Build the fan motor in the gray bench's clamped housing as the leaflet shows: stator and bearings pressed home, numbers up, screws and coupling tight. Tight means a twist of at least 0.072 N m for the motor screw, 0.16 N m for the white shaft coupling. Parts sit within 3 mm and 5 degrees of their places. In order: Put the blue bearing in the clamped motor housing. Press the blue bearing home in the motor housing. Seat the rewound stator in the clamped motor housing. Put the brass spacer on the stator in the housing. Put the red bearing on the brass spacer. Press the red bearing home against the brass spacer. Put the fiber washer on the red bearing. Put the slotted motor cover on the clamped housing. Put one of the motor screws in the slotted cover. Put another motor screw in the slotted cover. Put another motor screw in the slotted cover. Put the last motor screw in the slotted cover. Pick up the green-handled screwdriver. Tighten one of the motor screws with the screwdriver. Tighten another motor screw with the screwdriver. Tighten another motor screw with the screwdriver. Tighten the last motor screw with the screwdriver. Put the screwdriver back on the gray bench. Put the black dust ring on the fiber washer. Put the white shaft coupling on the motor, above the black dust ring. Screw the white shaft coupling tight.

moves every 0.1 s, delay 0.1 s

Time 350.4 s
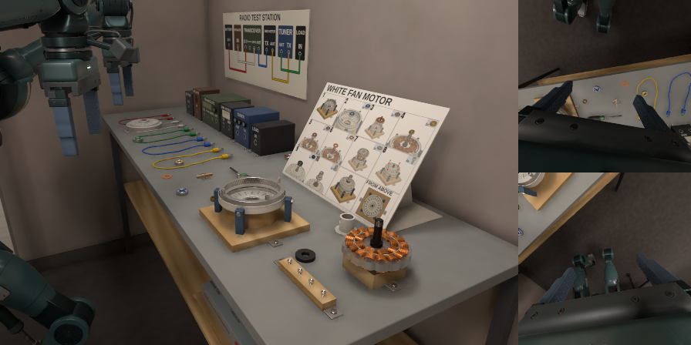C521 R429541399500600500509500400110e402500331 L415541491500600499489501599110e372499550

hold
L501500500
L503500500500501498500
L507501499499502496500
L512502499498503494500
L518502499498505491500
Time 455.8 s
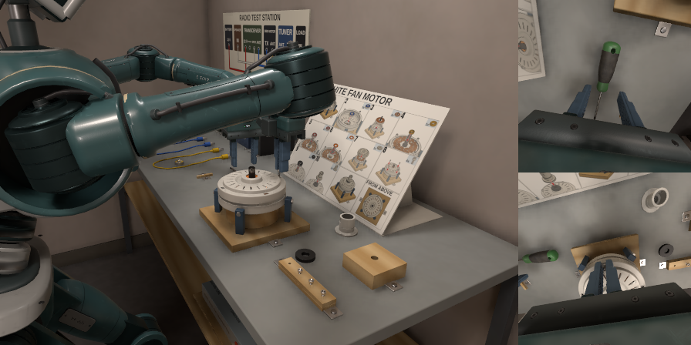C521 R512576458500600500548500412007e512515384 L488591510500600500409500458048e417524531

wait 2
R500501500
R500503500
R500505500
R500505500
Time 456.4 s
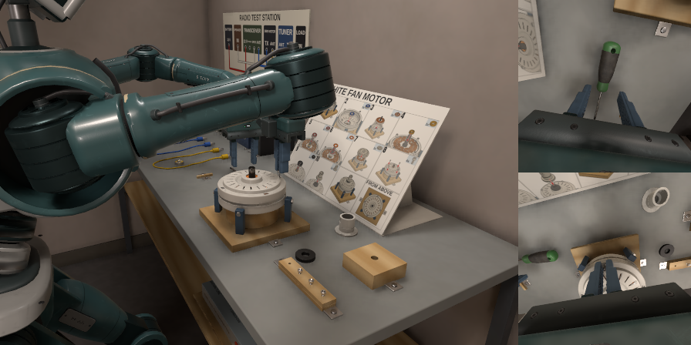C521 R512577458500600500548500412007e512516384 L488591510500600500409500458048e417524531

R500503500
hold
hold
R500502500
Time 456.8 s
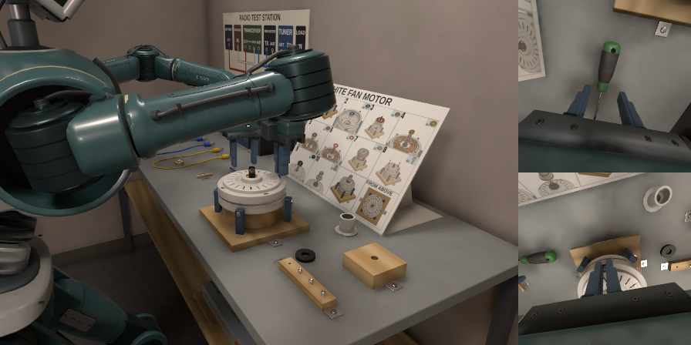C521 R512578458500600500548500412007e512516384 L487591510500600500409500458048e417524531

R500503500500500500510
R500503500
hold
hold
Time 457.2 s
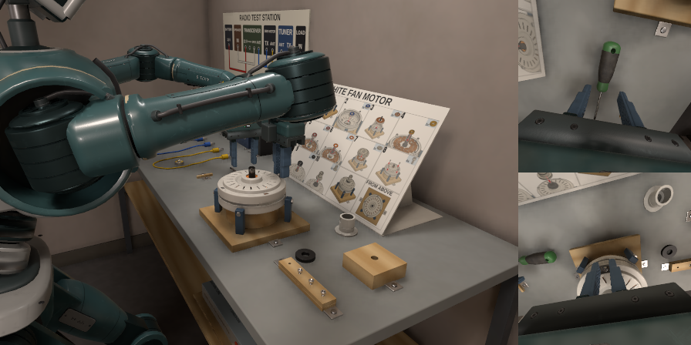C521 R512579458500600500548500412017e512517384 L488591510500600500409500458048e417524531

R500499500
R500494500
R501488498
R502483490500502500500
R504483480500504500503
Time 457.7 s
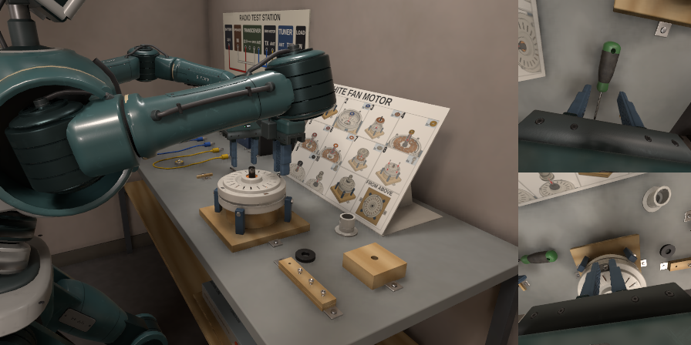C521 R512575458500600500548500412017e513515382 L488591511500600500409500458048e417524531

R507489466500507500500
R510496455500509500500
R511500450500512500500
R510502450500514501500e502498451
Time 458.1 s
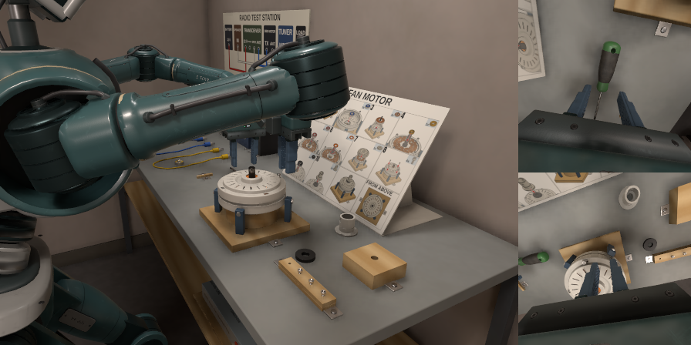C521 R515571442500600500537500407020e515513364 L488591510500600500409500458048e417524531

R509506452500515501500e499500453
R510510452500516500500e496503452
R510514453499516500500
R510516453499517500500
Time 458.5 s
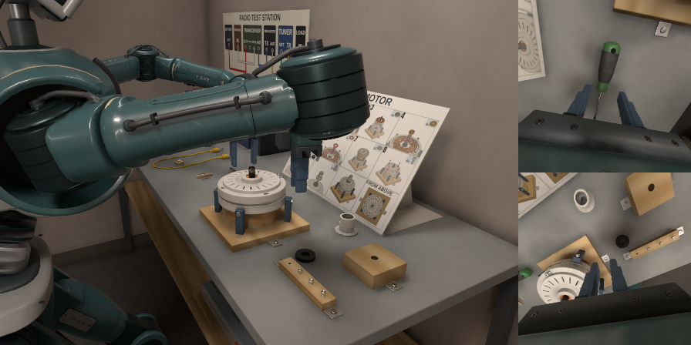C521 R519575421500600501515501401020e514514344 L487591510500600500409500458048e417524531

R510518453500517501500
R510518453500516500500
R509517454500514500500
R509517455499514500500
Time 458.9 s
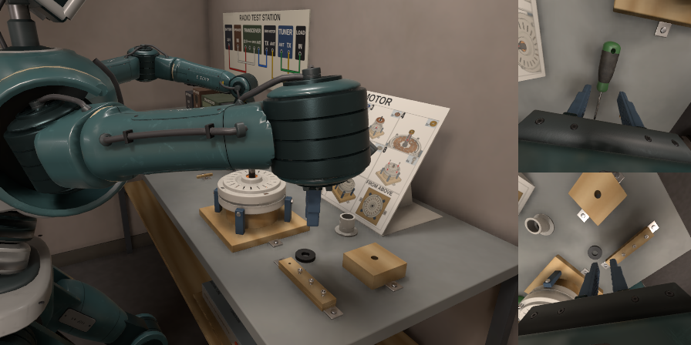C521 R524582401500600501491501400020e508520325 L488591510500600500409500458048e417524531

R510518455499512500500
R509517460500510500500
R506517471500507500500e486505480
R503515484500504500500
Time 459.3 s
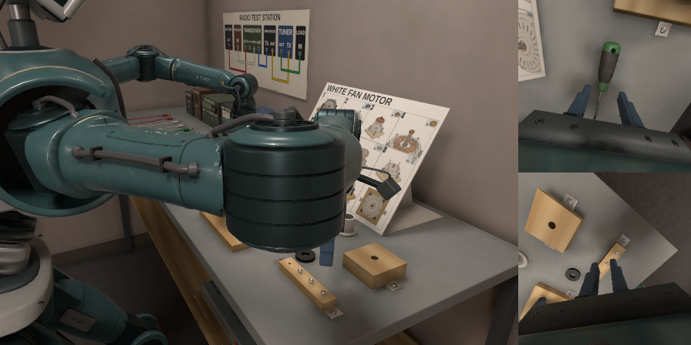C521 R527590383500600501474501403020e501525312 L488591510500600500409500458048e417524531

R502508494500502500500
hold
hold
hold
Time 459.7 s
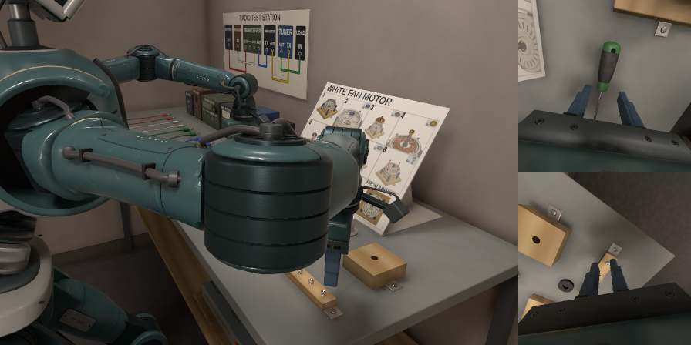C521 R528593380500600501472501404020e500525311 L488591510500600500409500458048e417524531

hold
R498509499499500500500
R497517497
R497518498
R499513499
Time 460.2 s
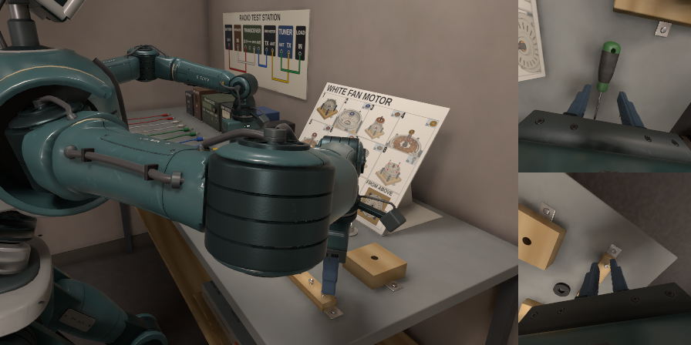C521 R527598379500600500472500404020e500526312 L488591510500600500409500458048e417524531

R499506500
R500502500
R500500500
R500500500500500500495
hold
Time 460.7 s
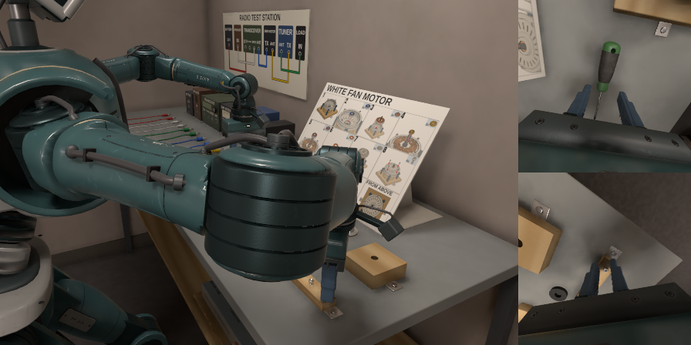C521 R527600379500600500472500404020e500527312 L488591510500600500409500458048e417524531

R500500500500500500495
R500500500500500500495
R500500500500500500496
R500500500500500500497
